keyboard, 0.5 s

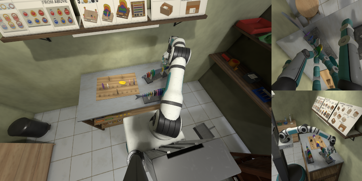R 331 713 767, -1 100 -7, -90 -4 -43, 2, tips 0 -8 146, 100 -33 140, 6 7 147, -6 8 147, -91 -30 145. Base. Head -14 59. Camera 897, 0 86 51, 100 0 0

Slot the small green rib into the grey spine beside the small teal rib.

> a1 r1 s2 x2
